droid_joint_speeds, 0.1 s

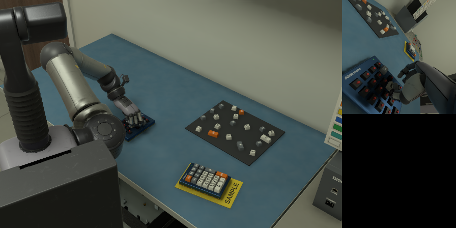R joints 114 -8 -39 91 11 -67 129, 368 -365 835, -10 -3 -99, -94 -33 10, 9, tips 15 24 91, 15 55 92, 6 37 62, -9 34 55. Torso joints 723. Base. Camera -682 65 1787, 68 -38 -62, -48 -88 1

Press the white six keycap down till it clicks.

[-0.14, 0.05, 0.03, -0.14, 0.03, 0.00, 0.05, 0.89, 0.000, 0.000, 0.000, 0.000, 0.000, 0.000, 0.000, 0.000, 0.000, 0.000, 0.000, 0.000, 0.000, 0.000, 0.000, 0.00]
